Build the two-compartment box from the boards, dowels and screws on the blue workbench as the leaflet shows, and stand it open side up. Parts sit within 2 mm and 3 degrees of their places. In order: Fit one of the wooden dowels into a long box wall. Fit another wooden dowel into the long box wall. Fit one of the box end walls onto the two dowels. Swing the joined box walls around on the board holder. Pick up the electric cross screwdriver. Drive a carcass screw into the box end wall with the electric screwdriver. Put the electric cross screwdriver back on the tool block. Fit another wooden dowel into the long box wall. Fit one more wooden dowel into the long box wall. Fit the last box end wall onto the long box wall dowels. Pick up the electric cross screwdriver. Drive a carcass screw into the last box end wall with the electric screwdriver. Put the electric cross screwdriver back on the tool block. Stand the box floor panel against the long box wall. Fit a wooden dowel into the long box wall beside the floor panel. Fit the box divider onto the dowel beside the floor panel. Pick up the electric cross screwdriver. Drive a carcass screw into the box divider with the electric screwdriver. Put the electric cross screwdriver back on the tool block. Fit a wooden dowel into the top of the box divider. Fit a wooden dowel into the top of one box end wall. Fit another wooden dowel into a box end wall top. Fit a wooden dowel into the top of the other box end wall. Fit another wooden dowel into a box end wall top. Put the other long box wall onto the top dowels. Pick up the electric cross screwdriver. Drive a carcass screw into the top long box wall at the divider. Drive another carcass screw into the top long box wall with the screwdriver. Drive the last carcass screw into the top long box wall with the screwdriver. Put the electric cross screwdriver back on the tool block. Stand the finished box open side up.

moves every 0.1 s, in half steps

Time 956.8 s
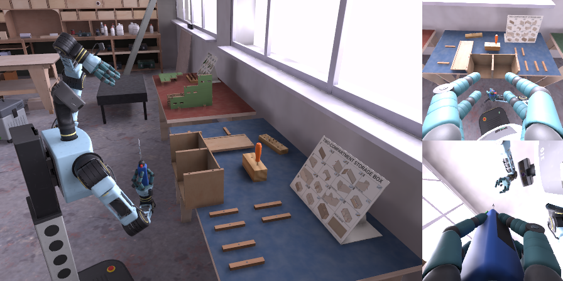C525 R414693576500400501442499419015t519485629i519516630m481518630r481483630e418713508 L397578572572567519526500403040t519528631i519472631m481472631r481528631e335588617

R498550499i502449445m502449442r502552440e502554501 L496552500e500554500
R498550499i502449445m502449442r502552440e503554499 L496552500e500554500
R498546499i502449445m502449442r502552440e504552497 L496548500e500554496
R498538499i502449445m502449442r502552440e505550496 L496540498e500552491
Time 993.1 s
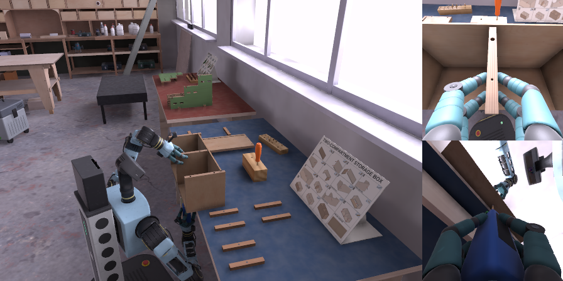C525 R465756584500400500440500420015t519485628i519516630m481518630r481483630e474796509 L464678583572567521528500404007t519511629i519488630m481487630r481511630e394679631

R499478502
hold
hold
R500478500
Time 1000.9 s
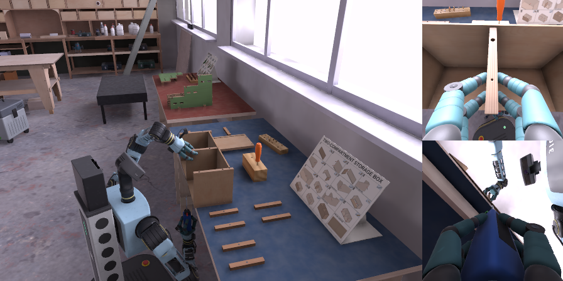C525 R465770584501400500439499421015t519485628i519516629m481518630r481483630e469799512 L476678591571568518524501403007t519511629i519488630m481487630r481511630e398682632

hold
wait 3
L497496501t500477487i500534477m500535477r500465476
L496498500t500501500i500501500m500500499r500500499
Lt500502500i500498500m500498500r500502500
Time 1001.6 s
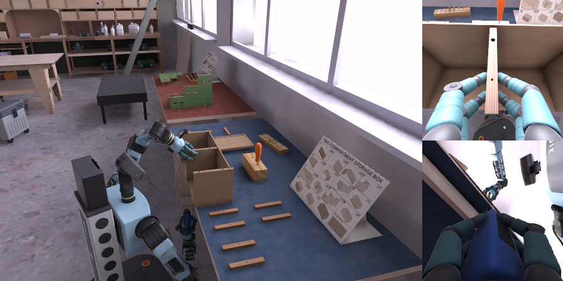C525 R465770584501400500439499421015t519485628i519516629m481518630r481483630e469799512 L475678591571568518524500403009t519512629i519487630m481486630r481512631e398682632

Lt500504500i500496500m500496500r500504500
L498498499t500510500i500490500m500490500r500512500
L494496499t500515501i500486500m500486500r500517500
L474476493t500511501i500490500m500490500r500512500
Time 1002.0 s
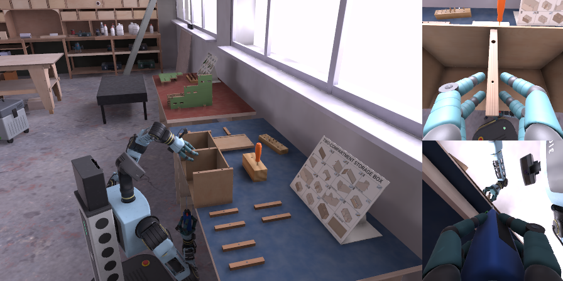C525 R465770584501400500439499421015t519485628i519516629m481518630r481483630e469799512 L475678591572567518525500403024t519520630i519480631m481480631r481520631e398682633

L450454487
L433436482502502501500r500501500
L425432479
L434440482501502503500
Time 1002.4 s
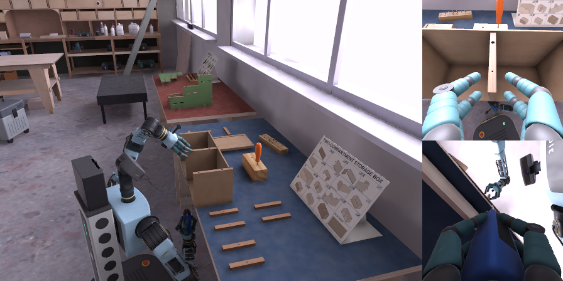C525 R465770584501400500439499421015t519485628i519516629m481518630r481483630e469799512 L467669589572567518524501403039t519528631i519473631m481472631r481528631e394679629

L450454487
L470472493
L484486496
hold
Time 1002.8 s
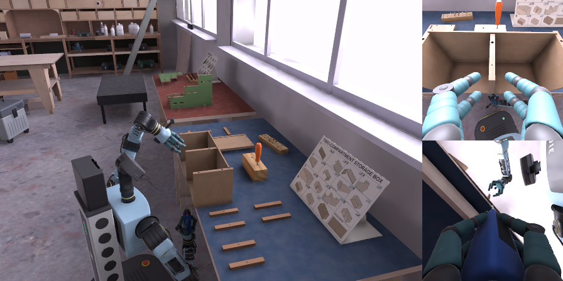C525 R465770584501400500439499421015t519485628i519516629m481518630r481483630e469799512 L461663587571568518524501403039t519528631i519472631m481472631r481528631e391677626

hold
hold
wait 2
L500502500
hold
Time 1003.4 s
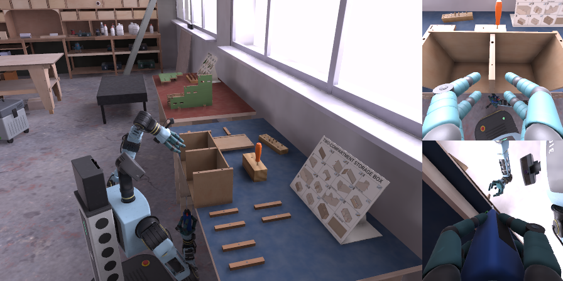C525 R465770584501400500439499421015t519485628i519516629m481518630r481483630e469799512 L460663587571568518524501403039t519528631i519472631m481472631r481528631e391677625

hold
hold
hold
B497501500
B487505500
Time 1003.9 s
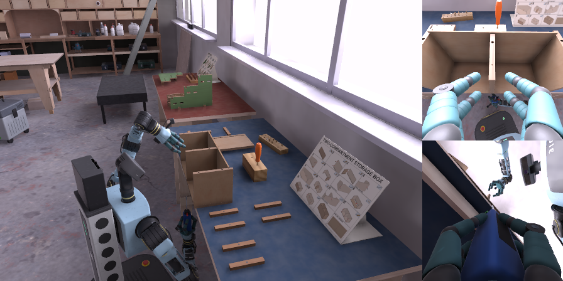C525 R465770584501400500439499421015t519485628i519516629m481518630r481483630e469799512 L461664587571568518524501403039t519528631i519472631m481472631r481528631e391677625

B474510500
B461515500
B452519500
B445522500
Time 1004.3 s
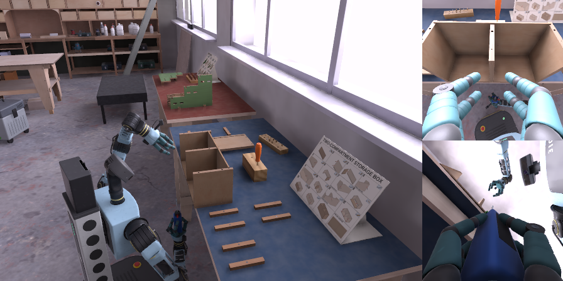C525 R450770580500400500439499421015t519485628i519516629m481518630r481483630e454799508 L445663583571568518524501403039t519528631i519472631m481472631r481528631e376677621

B442523500
B443523500
B447521500
B455518500
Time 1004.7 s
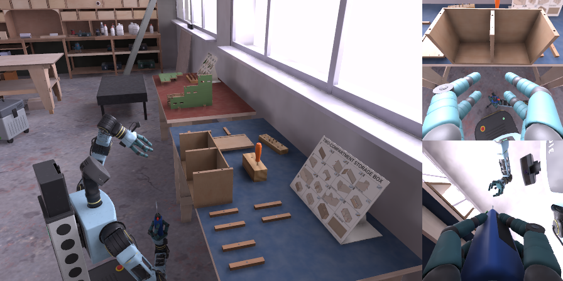C525 R425770574500400500439499421015t519485628i519516629m481518630r481483630e429799502 L420663577571568518524501403039t519528631i519472631m481472631r481528631e352677616

B466513500
B479508500
hold
hold
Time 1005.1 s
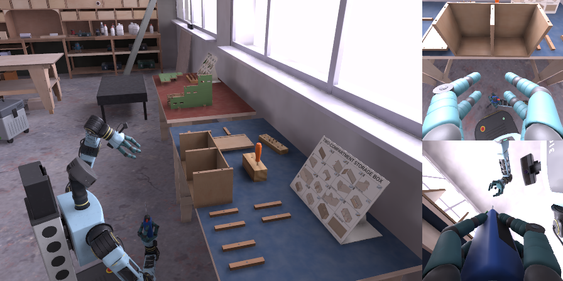C525 R415770571500400500439499421015t519485628i519516629m481518630r481483630e419799500 L409663574571568518524501403039t519528631i519472631m481472631r481528631e341677613

hold
hold
hold
hold
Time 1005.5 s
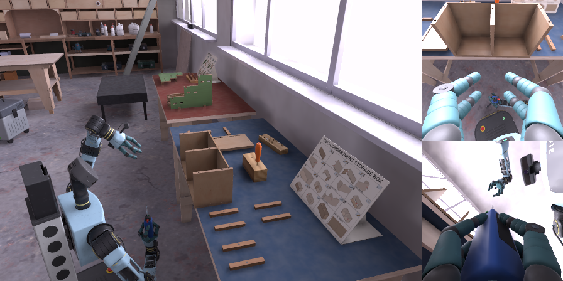C525 R415770571501400500439499421015t519485628i519516629m481518630r481483630e419799500 L410663574571568518524501403039t519528631i519472631m481472631r481528631e341677613

R498494499 L498496499
R498486499e500488500 L498488499e500490500
R498476499e500480500 L498478499e502480501
R498468499e499468502 L497470501e501470503
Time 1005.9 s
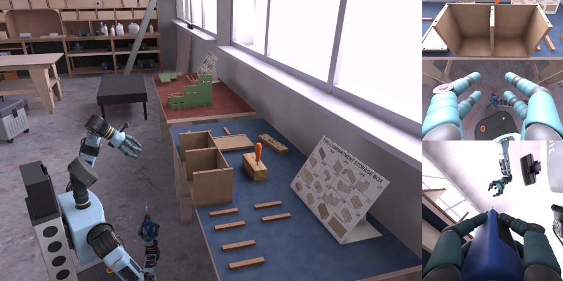C525 R415769571501400500439499421015t519485628i519516629m481518630r481483630e419798500 L411662574571568518524501403039t519528631i519472631m481472631r481528631e341676613

R500460500e499462502 L497462501e501462503
R500452500e500454500 L497454501e501454503
R497444501t499537472e500448500 L496446498e500448500
R497436501e503444499 L496438498e500444496
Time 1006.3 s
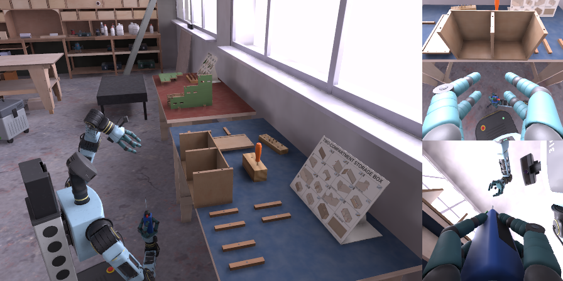C525 R415763571501400500439499421015t519485628i519516629m481518630r481483630e419791500 L411656575571568518524501403039t519528631i519472631m481472631r481528631e341669613

R498432499e504442497 L496434498e500442491
R498434499e504442497 L498434499e499442493
R498436499e501442498 L497438501e500444496
R498440499e500444500 L497442501e500444500
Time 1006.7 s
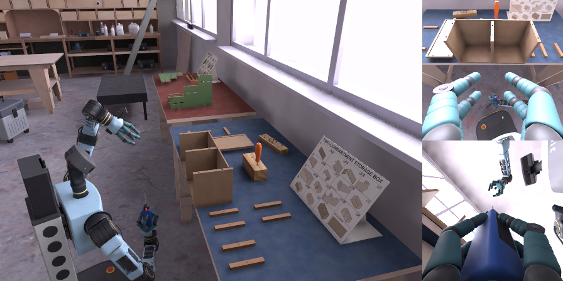C525 R415751571501400500439499421015t520485628i519516629m481518630r481483630e420781499 L410645574571568518524501403039t519528631i519472631m481472631r481528631e341659611

R500442500e500444500 L497444501e502446501
R498442499e500444500 L498444499e502446501
R498442499e500444500 L498442499e500444500
R498440499e500444500 L498442499e500444500
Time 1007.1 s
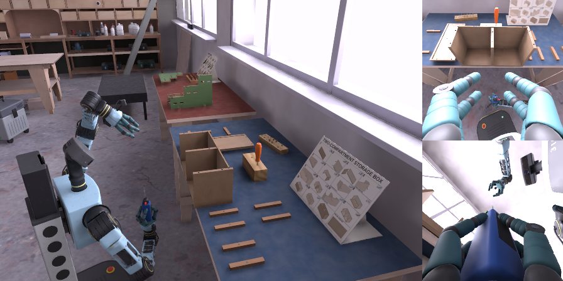C525 R415742571501400500439499421015t520485628i519516629m481518630r481483630e420772499 L411635574571568518524501403039t519528631i519472631m481472631r481528631e341650611

R498442499e500444500 L497444501e499444502
R498444499e502444501 L496446500e501446503
R497442501e502444501 L497444501e500446500
R497442501e502446501 L496444498e502446501
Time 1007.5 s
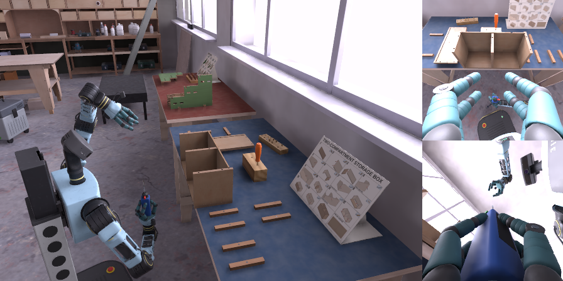C525 R415733571501400500439499421015t520485628i519516629m481518630r481483630e420763499 L410626575571568518524501403039t519528631i519472631m481472631r481528631e341641612

R497442501e500446500 L498444499e502446501
R498444499e500446500 L496446498e501446503
R498442499e500446500 L497444501e500446500
R498446499e500446500 L497446501e501446503
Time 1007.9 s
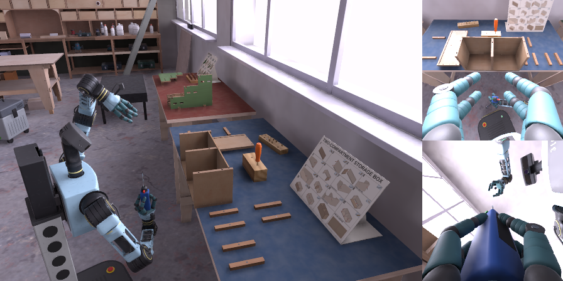C525 R415724571501400500439499421015t520485628i519516629m481518630r481483630e420754499 L411617574571568518524501403039t519528631i519472631m481472631r481528631e341632611

R498442499e500446500 L497444501e500446500
R498444499e500446500 L496446498e502446501
R498442499e500446500 L496446498e500446500
R498444499e502446501 L496446498e501446503
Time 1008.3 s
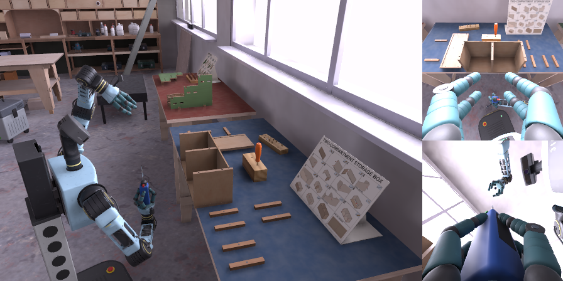C525 R415715571501400500439499421015t520485628i519516629m481518630r481483630e420746499 L410609574571568518524501403039t519528631i519472631m481472631r481528631e341623611

R498442499e502444501 L498444499e500446500
R499444502e501444503 L497444501e502446501
R497442501e500444500 L497444501e500446500
R497444501e499446502 L496446500e501446503
